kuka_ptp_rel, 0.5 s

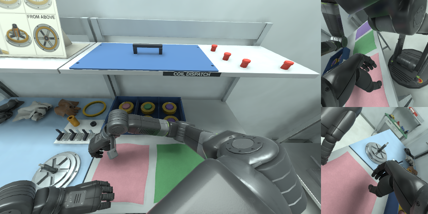R joints 42 18 -52 114 48 -82 1, 375 39 83, 0 0 -100, 39 92 0, 25, tips 15 26 124, 21 67 125, 4 67 125, -12 67 122, -28 70 109. L joints 86 57 -108 138 95 -47 -41, 209 110 83, 0 0 -100, 39 92 0, 46, tips 15 -17 124, 21 -77 126, 4 -77 125, -12 -78 122, -28 -80 109. Torso joints 297. Base. Head -35 44. Camera 76 -46 591, 56 -42 -71, -58 -82 2

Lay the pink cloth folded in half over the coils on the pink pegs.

R: GRIP(25.6)
SET_base({forward 0.0, left 0.0, turn_left -10.55})
